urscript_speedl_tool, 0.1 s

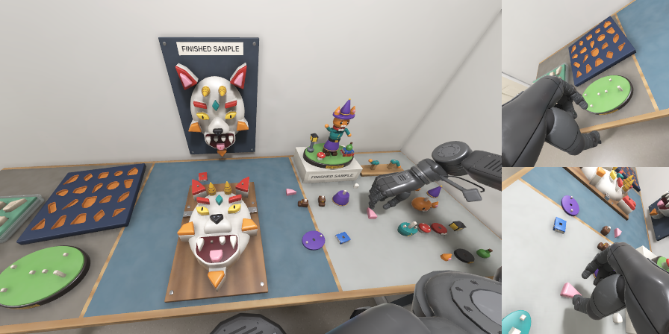R 429 487 346, 0 100 0, -100 0 4, 16, tips 15 25 124, 15 69 125, 6 43 75, -10 40 66, -21 39 59. L -484 323 17, 0 100 0, 35 0 -94, 24, tips 15 -20 124, 15 -74 125, 6 -44 74, -10 -40 66, -21 -39 59. Base. Camera 549, 1 68 74, 100 -1 0

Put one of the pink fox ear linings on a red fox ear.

speedl(in_tool([-0.002, 0.003, 0.105, 0.00, 0.00, 0.00]), a=5) # right
rq_move(211) # right
set_thumb([0.000, 0.000, 0.000]) # right
set_index([0.000, 0.000, 0.000]) # right
set_middle([0.000, 0.000, 0.000]) # right
set_ring([0.000, 0.000, 0.000]) # right
set_little([0.000, 0.000, 0.000]) # right
speedl(in_tool([-0.003, 0.003, 0.000, 0.00, 0.00, 0.00]), a=5) # left
rq_move(190) # left
set_thumb([0.000, 0.000, 0.000]) # left
set_index([0.000, 0.000, 0.000]) # left
set_middle([0.000, 0.000, 0.000]) # left
set_ring([0.000, 0.000, 0.000]) # left
set_little([0.000, 0.000, 0.000]) # left
set_base([0.000, 0.000, 0.00])
